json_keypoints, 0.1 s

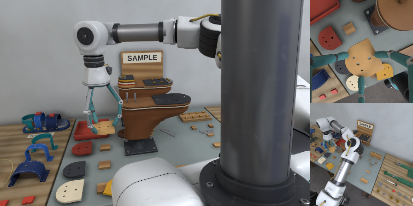R 569 88 161, 0 0 -100, -92 -40 0, 66, tips 0 -39 199, 35 20 199, -35 20 199. Base. Camera -55 122 485, 87 -32 -38, -34 -94 0
{"arm": {"points": [568.5, 88.6, 280.7, 608.5, 105.6, 160.8, 529.6, 71.0, 160.6], "thumb": [0.0, -38.5, 198.7], "index": [34.8, 20.0, 199.3], "middle": [-34.7, 19.7, 199.4]}, "base": [0.0, 0.0, 0.000]}

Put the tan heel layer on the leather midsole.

{"arm": {"points": [580.7, 73.6, 343.8, 613.6, 87.8, 223.8, 548.7, 58.5, 223.7], "thumb": [0.0, -29.6, 197.2], "index": [21.8, 12.1, 196.5], "middle": [-21.8, 12.7, 197.2]}, "base": [0.0, 0.1, 0.000]}
